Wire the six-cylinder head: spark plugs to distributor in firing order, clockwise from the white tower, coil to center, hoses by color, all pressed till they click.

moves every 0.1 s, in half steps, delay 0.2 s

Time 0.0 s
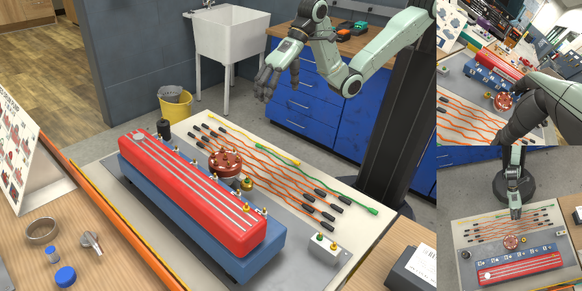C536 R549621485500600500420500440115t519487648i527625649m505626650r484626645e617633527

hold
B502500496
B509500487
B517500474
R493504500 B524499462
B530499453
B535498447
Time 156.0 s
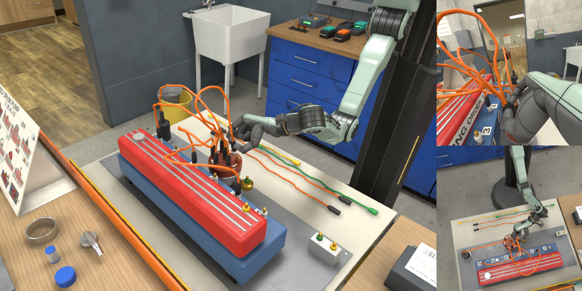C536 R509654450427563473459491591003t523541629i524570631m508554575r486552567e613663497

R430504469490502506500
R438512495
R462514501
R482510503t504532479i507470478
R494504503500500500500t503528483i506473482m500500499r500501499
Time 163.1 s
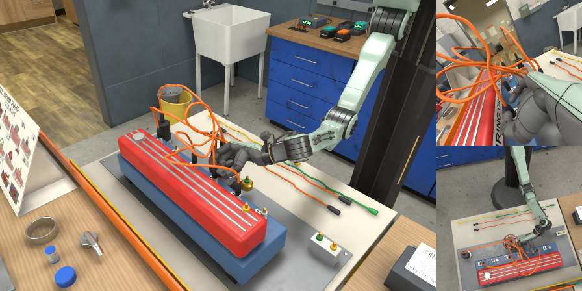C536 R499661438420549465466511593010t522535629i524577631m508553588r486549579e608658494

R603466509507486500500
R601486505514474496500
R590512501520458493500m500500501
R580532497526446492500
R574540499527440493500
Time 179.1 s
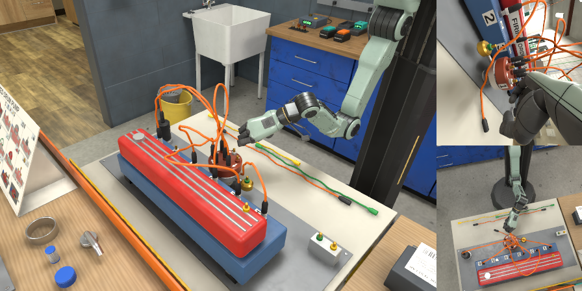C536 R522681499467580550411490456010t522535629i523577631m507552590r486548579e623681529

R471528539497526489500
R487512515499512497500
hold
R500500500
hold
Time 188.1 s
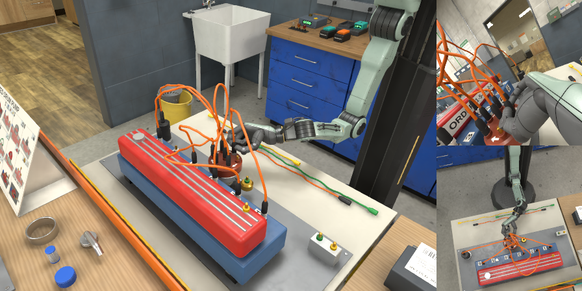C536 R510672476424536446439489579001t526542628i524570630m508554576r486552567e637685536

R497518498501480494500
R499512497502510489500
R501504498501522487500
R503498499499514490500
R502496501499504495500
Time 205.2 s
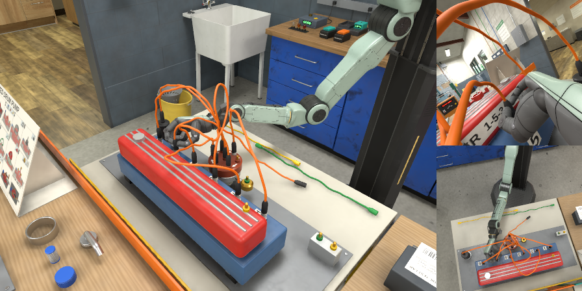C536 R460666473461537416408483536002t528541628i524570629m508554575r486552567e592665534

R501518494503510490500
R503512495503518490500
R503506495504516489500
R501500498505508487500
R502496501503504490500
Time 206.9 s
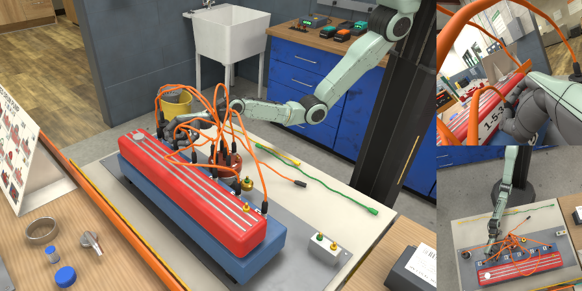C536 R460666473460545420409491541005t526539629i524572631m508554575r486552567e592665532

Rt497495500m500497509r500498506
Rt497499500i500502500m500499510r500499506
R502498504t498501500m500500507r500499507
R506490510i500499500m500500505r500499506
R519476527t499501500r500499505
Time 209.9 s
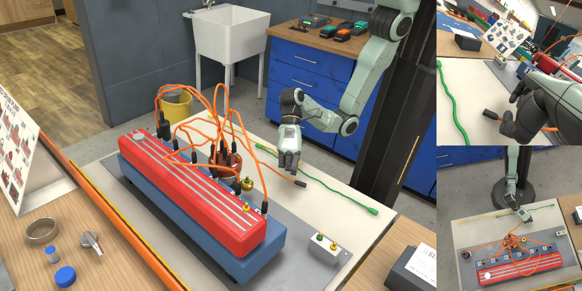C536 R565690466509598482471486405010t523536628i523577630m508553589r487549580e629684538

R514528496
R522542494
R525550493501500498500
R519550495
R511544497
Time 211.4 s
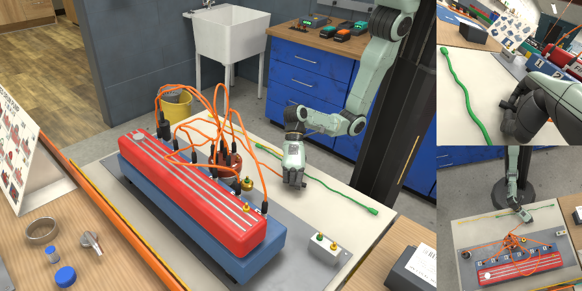C536 R571706464510598483471487405003t523540627i524570629m508553589r487549579e639686542

Rt504529484i505474483m500500496r500500497
R500496500m500500496r500500497
R500480500m500500496r500500497
R499460502501500503500i506473482m500500496r500501497
R496432500501500505500t505527482i506473481m500500496r500501497
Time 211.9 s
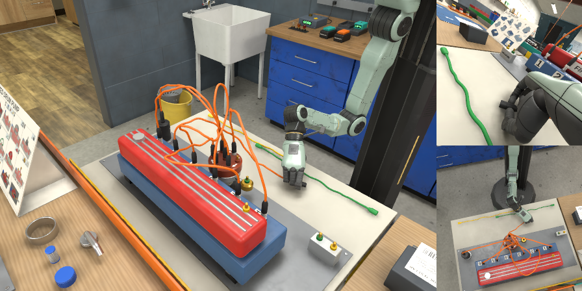C536 R571703464510598483471486405000t521542627i525570630m508553581r487549573e639686542

R489410498505500512500
R470416499510502531500m500501497r500501497
R454434499518504549500
R448440498522504559500
R448442498522504561500m500501499r500501498
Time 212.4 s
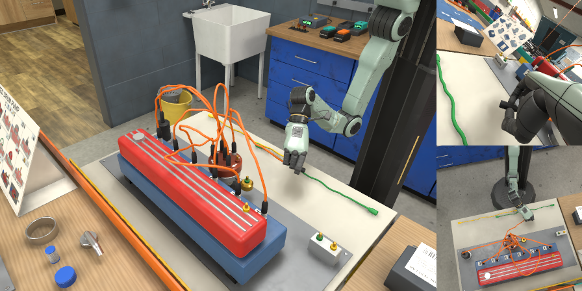C536 R563685465487599491472487405001t522542627i524570630m508554577r487550569e632685536

R447442500522504561500
R447440500522504561500
R447440500524504562500
R448442498525506561500
R448440498527506562500
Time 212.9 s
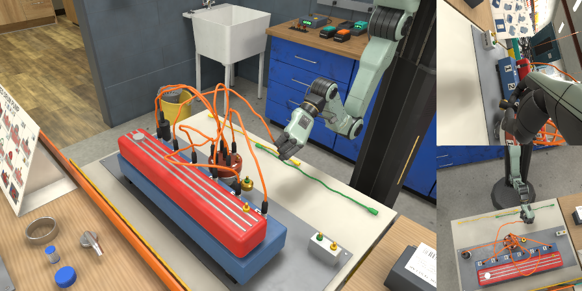C536 R546667466435575512474493404001t522542627i524570630m508554576r486551567e633684530

R445444499527504557500
R427466499520504541500
R408490500509502524500
R402508502503500511500
R412518500
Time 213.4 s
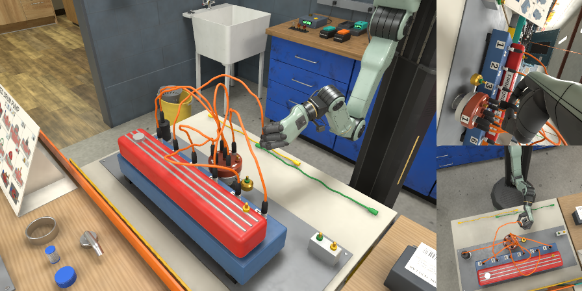C536 R524654466412538527471500404001t522542627i524570630m508554576r486551567e631682527

R438518499
R465516501
R486512501
hold
Rt506527483
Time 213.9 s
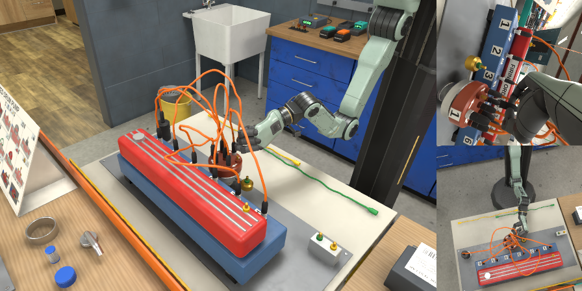C536 R512658466411537527471500404001t522542627i524570630m508554576r486551567e624680525

hold
R500502500
R499512502497496501500
R498522503493492500500
R497530505491494499500
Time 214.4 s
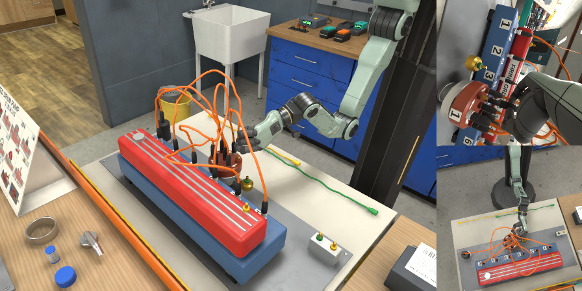C536 R512659466411537525472499404001t522542627i524570630m508554576r486551567e625681526

R498534503493496500500
R500530500497502501500
R498518499499506502500
R500514500500496500500
R500512500499484502500
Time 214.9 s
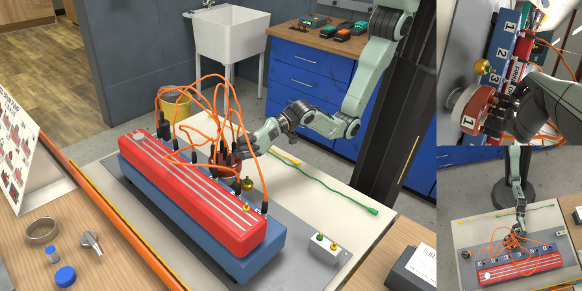C536 R511666467410538523473494404001t522542627i524570630m508554576r486551567e629683530

R499512502498496503500
R497512501498512503500
R498512499499512502500
hold
hold
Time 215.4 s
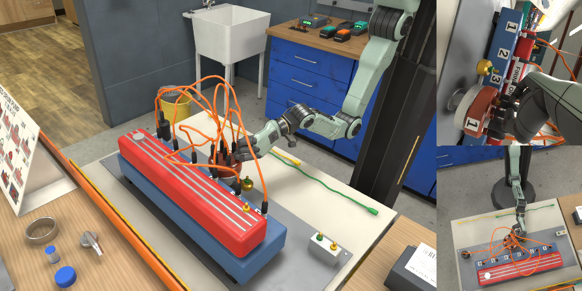C536 R511668467409536522473492404001t522542627i524570630m508554576r486551567e630683531

R497516501502492504500
R497520501502488508500
R497524501500504507500
R495526501500522504500
R494528499501520503500
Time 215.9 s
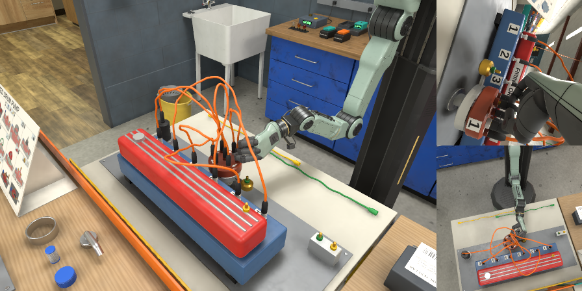C536 R512669467407532520475490404001t521542627i524570630m508554576r486551567e632684533

R495528501500498500500
R495526501501480498500
R494522503503474499500t506527483
R494522503503472499500
hold
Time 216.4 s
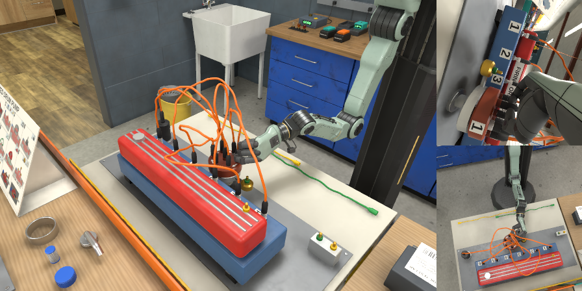C536 R512670467406531516480489403001t520542627i524570629m508554576r486551567e633685534

R493520500503504499500
R494520499503520499500
R494522499503526499500
R493522500503528499500
R493520500503524499500
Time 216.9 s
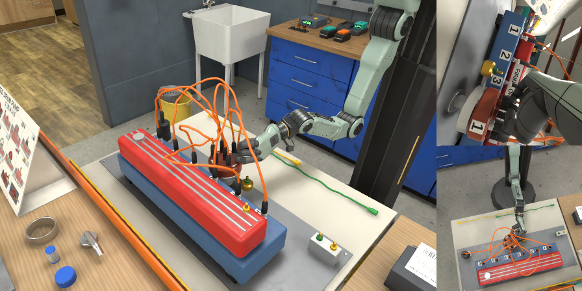C536 R512670467407531520475488404001t520542627i524570629m508554576r486551567e633684534

R495520501503504499500
R494520503503484499500
R494522503504476498500
R494522503504474498500
R495520501504478498500
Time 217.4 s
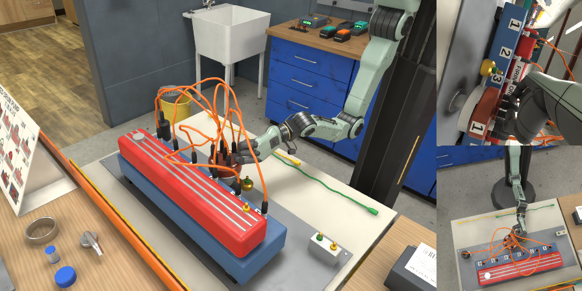C536 R511670467406531516479488403001t519542626i524570629m508554576r486551567e633685534

R496516500506500494500
R496512500508520491500
R498504499508518491500
R500498500506508494500
R499498502
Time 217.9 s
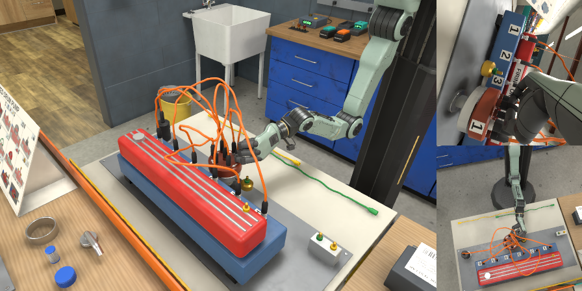C536 R512670467409536521475493403001t521542627i524570629m508554576r486551567e632684533

R499498502
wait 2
Rt503518490i504483490
Rt501503499i501496499
Rt500499500i500499500
Ri500500499
Rt500500499i500500499
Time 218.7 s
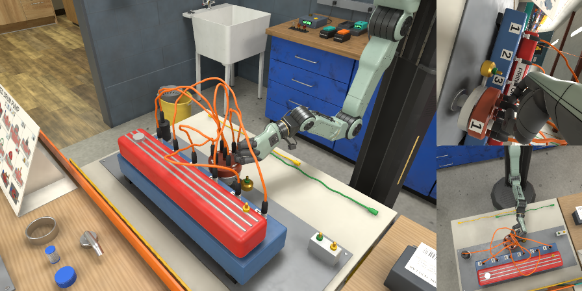C536 R512670467409536521475493403003t521540628i524571630m508554576r486551567e631684532

Rt500500499i500500499
Rt500497500i500503500
Rt500495500i499505500m500499505r500498505
Rt501495501i499506501m500500507r500499506
Rt501498501i499503501m500500507r500500508
R504496498i500501501m500500507r500499507
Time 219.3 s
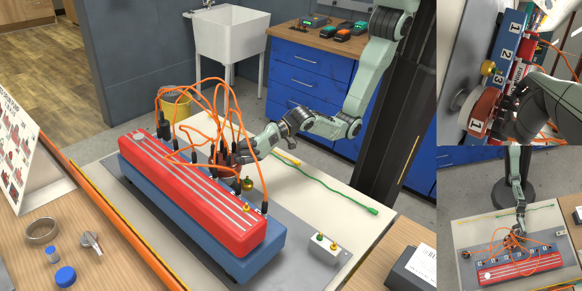C536 R511670467409536522475494403011t521535627i524576630m508554580r487550571e631684532

R514488496m500499506r500499506
R533476498m500499505r500498504
R566460501t500501500
R597454503498502496500
R615462501493502489500
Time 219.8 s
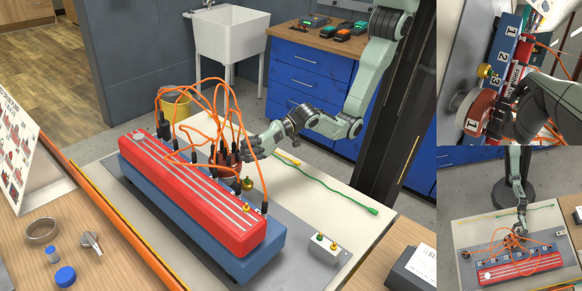C536 R519664467409536521475494403011t522535628i524578630m508553589r487548579e634684533

R619484494484504475500
R615516481475506460500
R610536469469508450500
R609544463467510444500
R609544463467510444500
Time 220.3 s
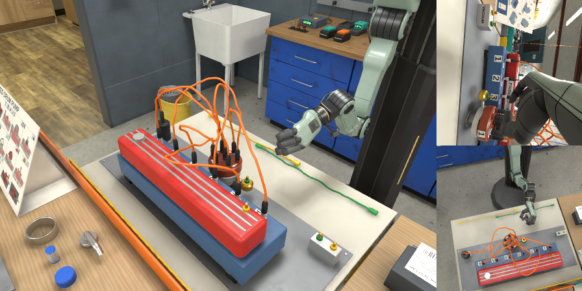C536 R555666461427566514467483407010t522536628i524578630m508553589r487548580e643686535

R608546461470512444500
R606546460471514442500
R606544460473514443500
R609544459475514444500
R609542459475516444500
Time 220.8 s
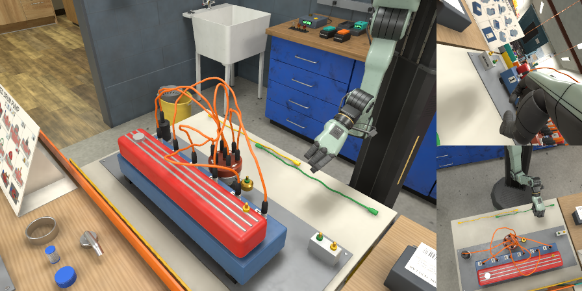C536 R586679450470595497446481418010t522536628i524578630m508553589r487548580e646686535

R610540462476516445500
R610540462477516443500
R602538464480516447500
R579528471484512459500
R550518480490506473500
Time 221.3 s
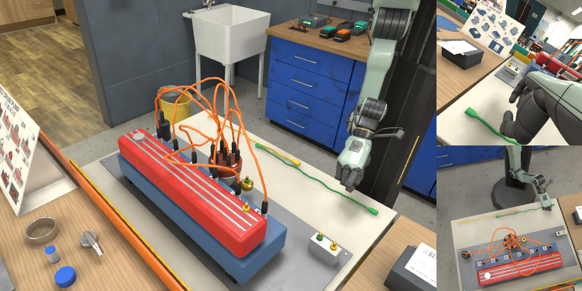C536 R614689440512597480429494430010t522536628i524578630m508553589r487548580e650687540

R524508491496504486500
R506502497
hold
hold
R503512495
R509526489498498499500
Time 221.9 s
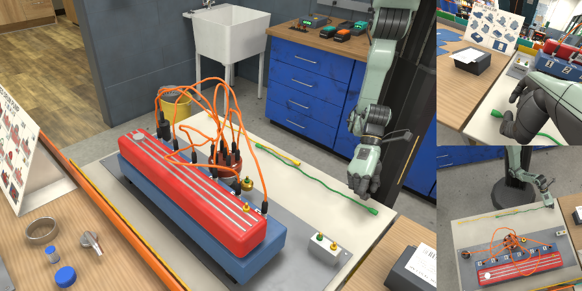C536 R621691437523594475426500433010t522536628i524578630m508553589r487548580e651687542

R513542485
R515552481
R512550486
R507542492
R502530497
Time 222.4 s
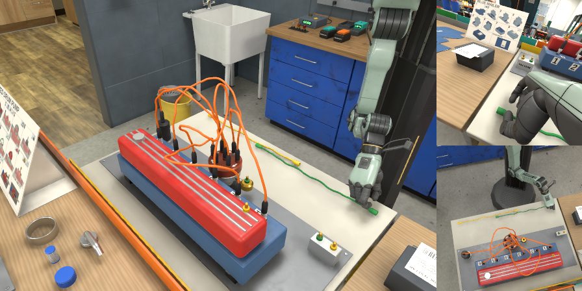C536 R624701433524594475427501432010t522536628i524578630m508553589r487548580e653688545

R500518500i500498500
R500508500t500504500i500495500
R500504500
R500502500i500495500
R500502500t500502500i500495500
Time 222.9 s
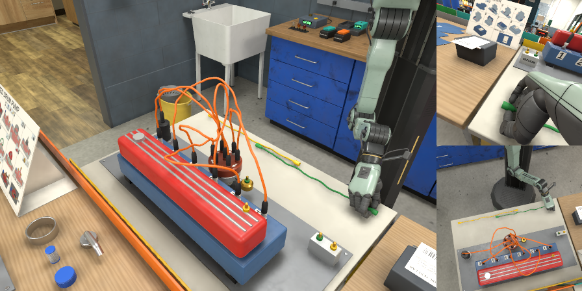C536 R625707432524594475427500432007t522537628i524575631m508553589r487548580e653688547

R500502500t500497500i500499500
Rt501509495i502490494m500500499r500501498
Rt503521489i505480487m500500496r500500496
Rt504529483i506474481
R500496500t504526485i505477484m500500496r500500496
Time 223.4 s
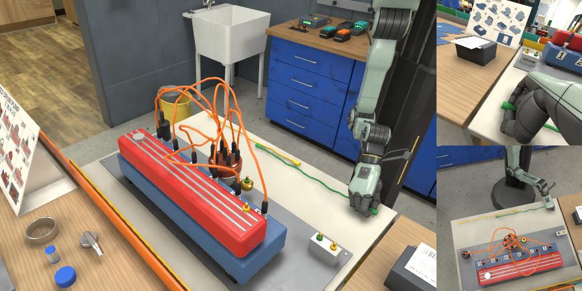C536 R625707432524594475427500432003t522539627i524570629m508553588r487549579e653688547

R500482500t504523488i505478487m500500496r500500497
R500462500t503519491i504481490m500500496r500500497
R497436498501498503500t503515493i503485492m500500496r500501497
R492418493503496511500t502514493i503486492m500500496r500501497
R480430479509488528500t502517492i503482490r500501497
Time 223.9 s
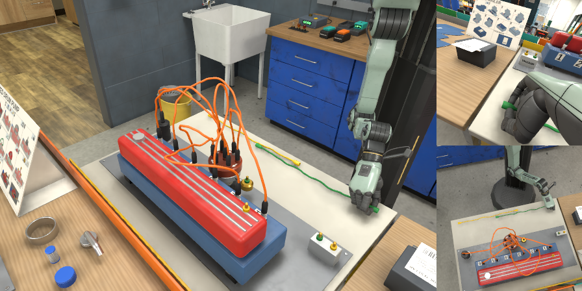C536 R625702433524594475427500432001t522541627i524570630m508553582r487548573e652688544

R467454465516478544500t503520489i502480487m500500497r500501497
R459468458519474552500m500500497r500501497
R459472458518476554500t504516492i502483490m500500497r500501497
R461472459519476552500t504517492m500501498r500501498
R463470460520476553500t505520490i504480488r500502499
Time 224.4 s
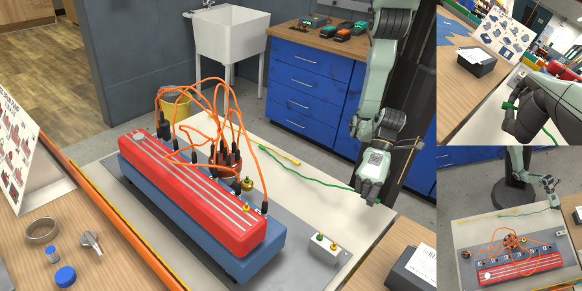C536 R614686424488599489444484418001t521541627i525570630m508553576r487550568e649685526

R463470460520478553500t504523487i504477485
R463472460520478553500t505526485i505475482
R463472460520476553500t505528483i506473480
R463472460522476554500
R463472460522478554500
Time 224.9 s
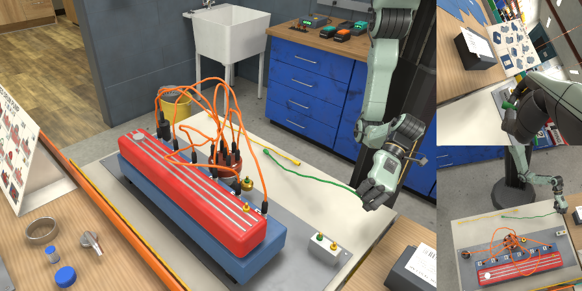C536 R602678414442582500474481405001t522542627i525569630m508554575r486552567e649682515

R464472459520480553500
R464474459523480552500
R457478459522480550500
R437490461513486533500
R418504467506492517500
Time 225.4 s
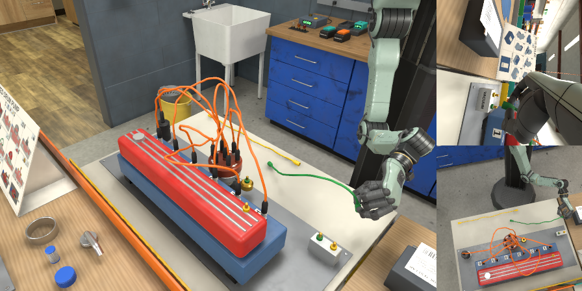C536 R591669403412548501497495400001t522542627i525569630m508554575r486552567e649679508

R412512473
R421518478
R444516484
R468514491
R486508496
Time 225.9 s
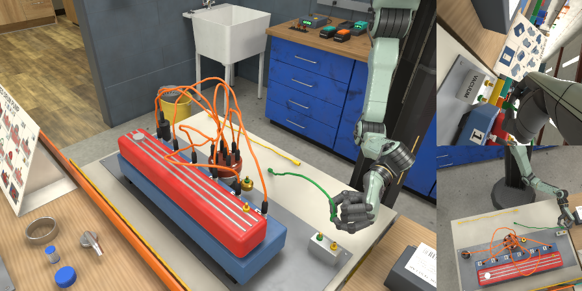C536 R570671395407537499502501400001t522542627i525569630m508554575r486552567e641676503

Rt505524486i505476483
Rt505521489i504479487m500501498r500501498
Rt504517492i503482490m500501497
Rt504513494i503486492m500501498
Rt503512495i502487493m500500501r499500500
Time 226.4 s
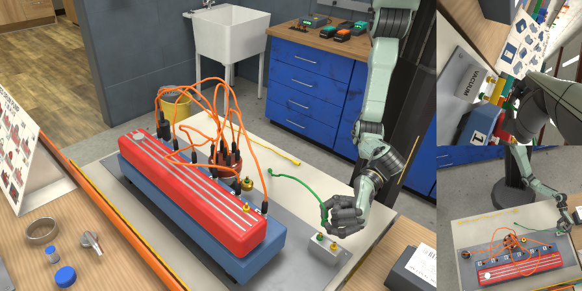C536 R567672394407537498502500400001t522541627i525570630m508555574r486553566e640676503

hold
Ri499486491m500499502r500500501
hold
Ri503487493r500499501
hold
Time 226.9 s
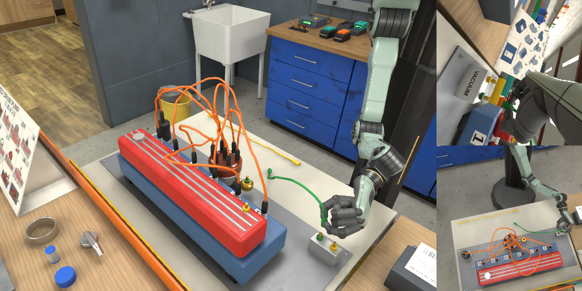C536 R567672394407537498502500400002t524540628i524569630m508554575r486553566e640676503

hold
hold
R500512500503500502500
R500524500506500501500
R498532499506500501500
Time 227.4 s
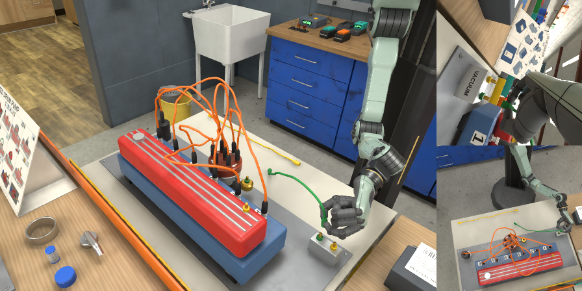C536 R567673394407537498502501400002t524540628i526569630m508554575r486552567e640676503

R498534499
R500530500503506499500
R499520502500508500500
R500512500500496500500t501517491i501484490m500500501
R501512503500484500500t501514493i501487492
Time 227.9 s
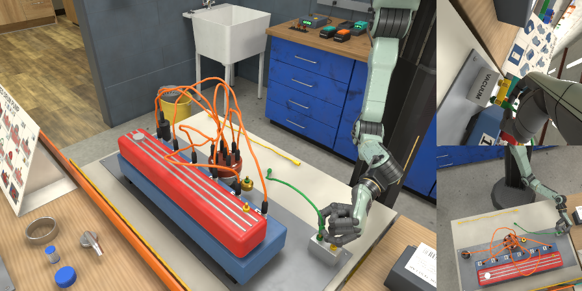C536 R567681394407536503499504400002t524540628i526569630m508554575r486552567e641676503

R499512502498494503500t502515492i500485491
R498516503498510503500t503517491i499482489
R499512502499512502500t504521489i503480487
R500510500t505524487i505478486
Rt505526484i506476483
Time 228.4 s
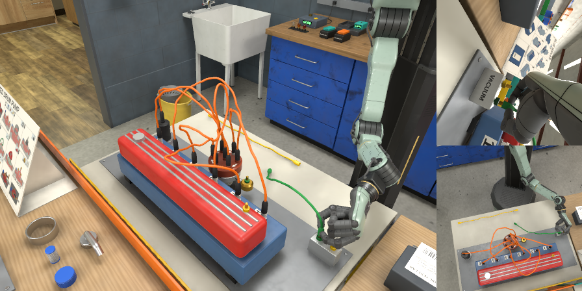C536 R567682394406535501499502400002t523541628i524569630m508554576r486552567e641676504

Rt506529482i506473481
R499510502499498502500
R499516502493492508500t506528483
R499522502488490514500
R499524502490508513500
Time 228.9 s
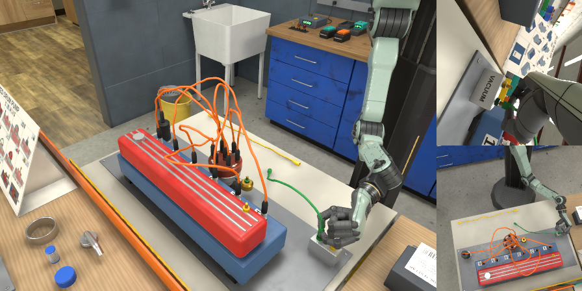C536 R567682394406533500500500400001t522542627i525569630m508554576r486552567e642677506

R497528501496524507500
R496528500498508503500
R497526501501478503500t506527483
R496526502502462501500
hold
